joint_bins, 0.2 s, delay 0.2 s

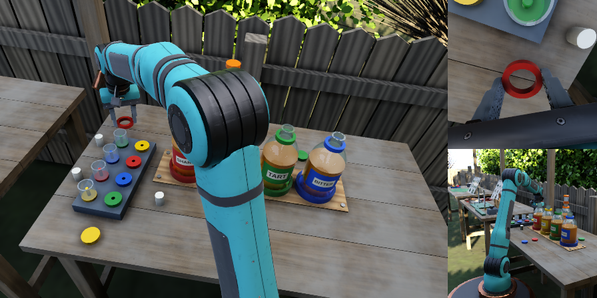R joints -22 20 91 0 68 10, 783 299 56, 0 1 -100, -21 98 1, 52. Camera -23 169 691, 70 -19 -69, -18 -98 9

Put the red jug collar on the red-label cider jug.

132 116 133 128 135 124 108
